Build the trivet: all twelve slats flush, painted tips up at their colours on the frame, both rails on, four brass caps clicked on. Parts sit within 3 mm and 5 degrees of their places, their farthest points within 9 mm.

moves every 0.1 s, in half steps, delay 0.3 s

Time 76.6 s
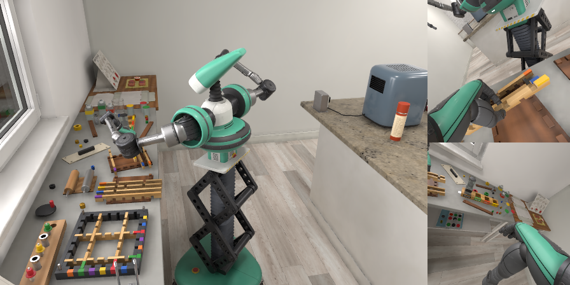C526 R490659775500600500407500537096t515488623i521606624m504606625r487607622l472604602e580659752 L384718676500600500407500463000t515464624i516443626m507455564r490459556l478459552e401677599

hold
B499501503
B497506513
B494513528
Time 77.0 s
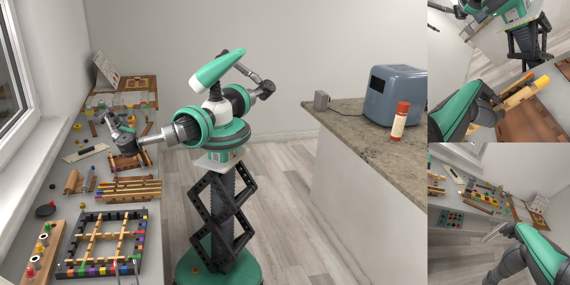C526 R490659775500600500407500537096t515488623i521606624m504606625r487607622l472604602e580659752 L384716676500600500407500463000t515464624i516443626m507454563r490458556l478459551e401676599

B490519542
B486524554
B483529564
B481532571
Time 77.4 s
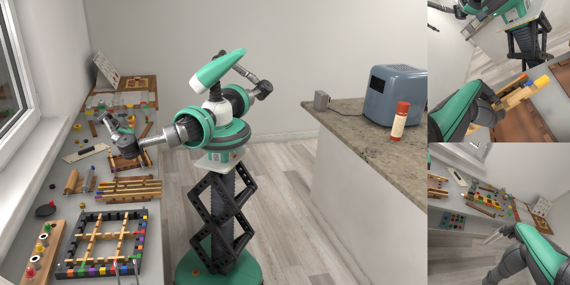C526 R483659772500600499405500532096t515488623i521606624m504606625r487607622l472604602e576659752 L383716667500600500409500458000t515464624i516443626m507454563r489457556l478459551e403676593

B480533575
B480533576
B481532574
B483530568
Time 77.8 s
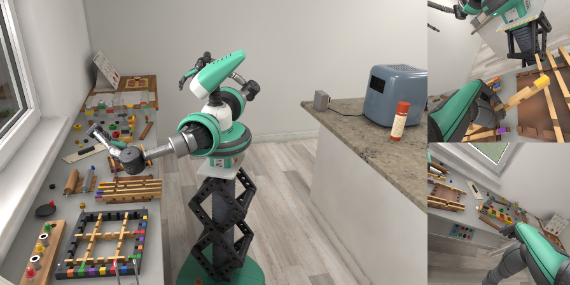C526 R457659746500600500401500511096t515488623i521606624m504606625r487607622l472604602e550659749 L382716622500600500421500439000t515464624i516443626m507454563r489457556l478459551e419676553

B485527559
B488522548
B492516536
L500498504 B495509521
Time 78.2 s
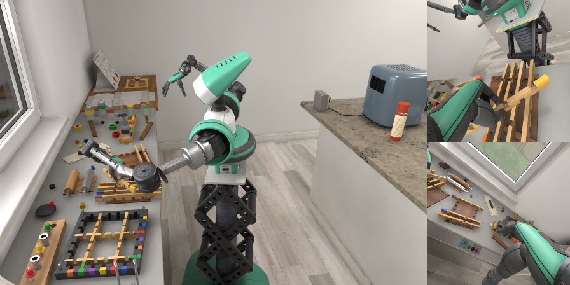C526 R441658722500600500400500492096t515488623i521606624m504606625r487607622l472604602e534659743 L389716587500600501433500426000t515464624i516443626m507454563r489457556l478459551e435676529

hold
hold
hold
hold
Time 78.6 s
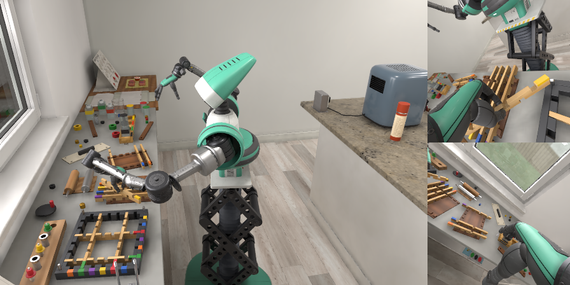C526 R434658709500600500401500483096t515488623i521606624m504606625r487607622l472604602e523659737 L395716569500600501440500420000t515464624i516443626m507454563r489457556l478459551e449676513

hold
L499500465500482500500
L496500435500462500500
L495500410500446500500
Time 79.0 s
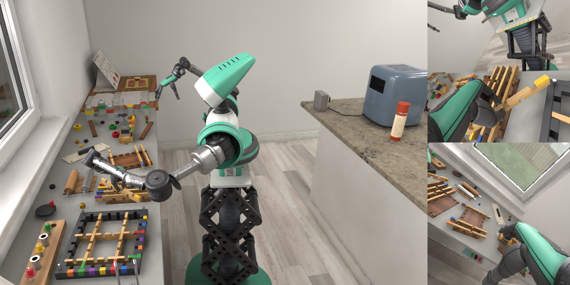C526 R434659711500600500401500484096t515488623i521606624m504606625r487607622l472604602e523659737 L394716571500600500440500420000t515464624i516443626m507454563r489457556l478459551e449676514

L496498398500438500500
L495500390500436500500
L495504394500438500500
L495526423500454500500e555490461
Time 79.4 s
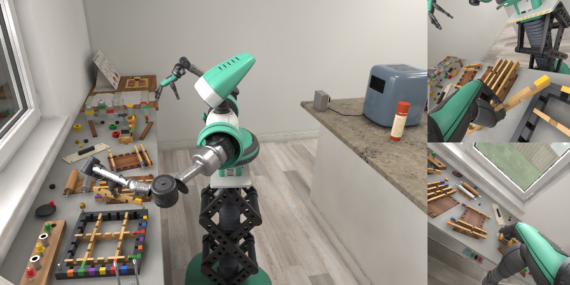C526 R434659710500600500401500484096t515488623i521606624m504606625r487607622l472604602e523659737 L393716556500600500465500406000t515464624i516443626m507454563r489457556l478459551e456676505

L497544455501472502500
L498536481
L499514494
L500500500500500500500
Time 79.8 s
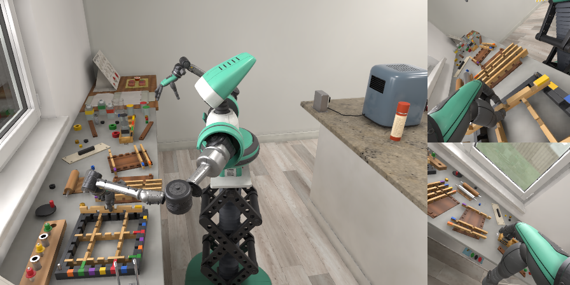C526 R434658710500600500401500484096t515488623i521606624m504606625r487607622l472604602e523659737 L392720538500600500503500400000t515464624i516443626m507454563r489457556l478459551e469674494

hold
L500500500
L501508502500498500500
L502516504
L501516502500498500500
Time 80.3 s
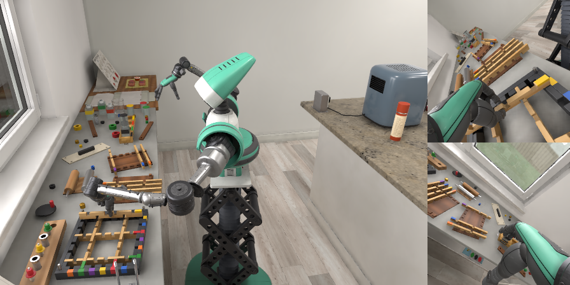C526 R434659710500600500401500484096t515488623i521606624m504606625r487607622l472604602e523659737 L392723536500600501506501400000t515464624i516443626m507454563r489457556l478459551e471675493

L501512502
L500510500
L500510500
L500506500
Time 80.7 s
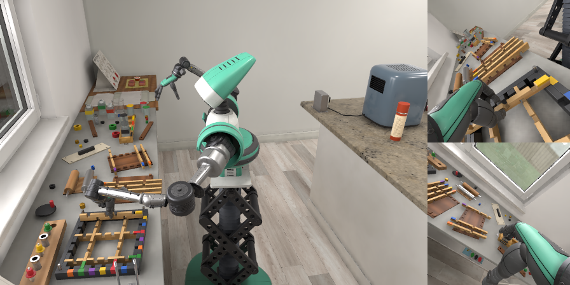C526 R434659710500600500401500484096t515488623i521606624m504606625r487607622l472604602e523659737 L392725536500600501508501400000t515464624i516443626m507454563r489457556l478459551e472676493

hold
hold
L500500500
L500504500
